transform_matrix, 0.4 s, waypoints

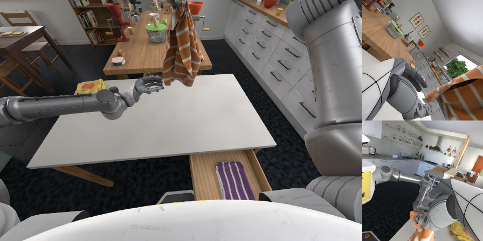R 578 -41 1347, -42 13 -90, -26 93 26, 0, tips 18 45 133, 24 60 136, 6 61 136, -11 55 131. L 608 50 1069, 9 -100 0, -100 -9 0, 35, tips 14 -25 134, 25 -76 136, 7 -77 135, -11 -77 132. Base. Camera 131 -5 1413, 60 -5 -80, -9 -100 0
right matrix: -0.867 -0.264 -0.423 0.578 -0.348 0.928 0.133 -0.041 0.358 0.263 -0.896 1.347; gripper: 0.000; thumb: 0.018 0.045 0.133; index: 0.024 0.060 0.136; middle: 0.006 0.061 0.136; ring: -0.011 0.055 0.131
left matrix: -0.001 -0.996 0.087 0.608 -0.003 -0.087 -0.996 0.050 1.000 -0.002 -0.003 1.069; gripper: 0.035; thumb: 0.014 -0.025 0.134; index: 0.025 -0.076 0.136; middle: 0.007 -0.077 0.135; ring: -0.011 -0.077 0.132
base: 0.000 0.000 0.000

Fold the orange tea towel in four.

right thumb: 0.020 0.064 0.125; index: 0.022 0.047 0.130; middle: 0.006 0.053 0.132
left matrix: -0.003 -0.996 0.086 0.608 0.000 -0.086 -0.996 0.043 1.000 -0.003 0.000 1.069; gripper: 0.027; thumb: 0.015 -0.030 0.134; index: 0.025 -0.073 0.135; middle: 0.007 -0.076 0.135; ring: -0.011 -0.075 0.132
